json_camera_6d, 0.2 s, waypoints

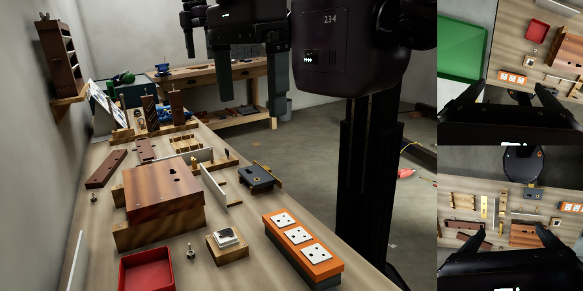R -51 -261 828, 9 93 35, 52 26 -81, 110. L 41 -64 395, 11 92 37, -48 -28 83, 110. Base. Camera 445, -11 -92 -37
{"right": {"position": [-0.051, -0.261, 0.828], "rotation": [0.850, -0.258, 0.459, 0.519, 0.259, -0.815], "gripper": 0.110}, "left": {"position": [0.041, -0.064, 0.395], "rotation": [-0.869, 0.268, -0.416, -0.483, -0.278, 0.830], "gripper": 0.110}, "base": [0.000, 0.000, 0.000]}

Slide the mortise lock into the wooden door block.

{"right": {"position": [-0.059, -0.264, 0.844], "rotation": [0.780, -0.223, 0.585, 0.624, 0.206, -0.754], "gripper": 0.110}, "left": {"position": [0.042, -0.065, 0.396], "rotation": [-0.869, 0.268, -0.416, -0.483, -0.278, 0.830], "gripper": 0.110}, "base": [0.000, 0.000, 0.000]}
